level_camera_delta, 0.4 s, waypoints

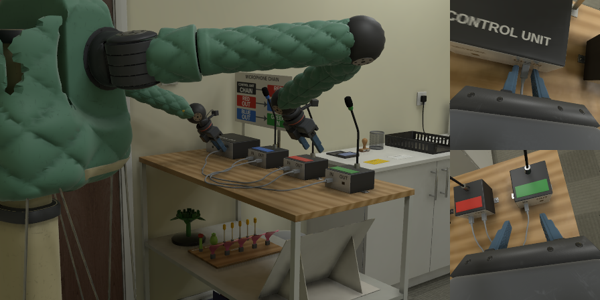R 296 370 1958, 51 78 35, 57 0 -82, 60. L -17 484 2543, 51 79 35, 56 -1 -83, 27. Base. Camera 529, 0 19 98, 100 0 0

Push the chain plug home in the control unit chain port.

R500500500 L476444485 B500500500
